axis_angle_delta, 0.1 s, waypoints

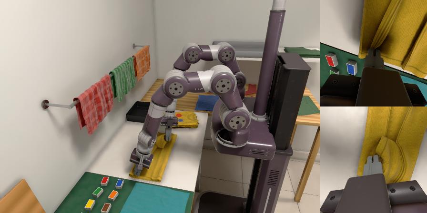R 387 -3 805, -1 37 -93, 92 36 13, 2. L 469 264 786, 30 -1 -95, -95 0 -30, 3. Base. Camera 114 988 1565, 26 -84 -48, -96 -27 -5

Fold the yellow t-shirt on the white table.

right position: -0.6 0.0 -0.2; rotation: -0.28 0.52 -0.81 0.6; gripper: 1.2
left position: -0.2 -0.1 -0.2; gripper: 1.3
base: 0.0 0.0 0.0
